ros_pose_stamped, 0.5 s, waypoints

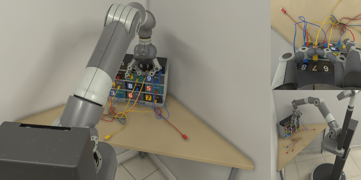R 696 -156 243, -8 -4 -100, 12 99 -5, 0, tips 0 -11 159, 30 95 176, 0 7 162, -30 95 176. Base. Camera -419 -239 955, 80 10 -59, 12 -99 -1
pose: {position: {x: 0.6960, y: -0.1565, z: 0.2431}, orientation: {x: -0.063, y: -0.997, z: 0.024, w: 0.039}}
gripper: {position: 0.0000}
thumb: {thumb_x: 0.0000, thumb_y: -0.0112, thumb_z: 0.1592}
index: {index_x: 0.0303, index_y: 0.0950, index_z: 0.1761}
middle: {middle_x: 0.0000, middle_y: 0.0073, middle_z: 0.1617}
ring: {ring_x: -0.0303, ring_y: 0.0951, ring_z: 0.1761}
base: {forward: 0.0000, left: 0.0000, turn_left: 0.000}

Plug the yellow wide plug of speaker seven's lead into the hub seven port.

pose: {position: {x: 0.7019, y: -0.1558, z: 0.2431}, orientation: {x: -0.046, y: -0.998, z: 0.028, w: 0.028}}
gripper: {position: 0.0006}
thumb: {thumb_x: 0.0000, thumb_y: 0.0047, thumb_z: 0.1483}
index: {index_x: 0.0303, index_y: 0.0949, index_z: 0.1762}
middle: {middle_x: 0.0000, middle_y: -0.0178, middle_z: 0.1437}
ring: {ring_x: -0.0303, ring_y: 0.0950, ring_z: 0.1763}
base: {forward: 0.0001, left: 0.0000, turn_left: 0.000}
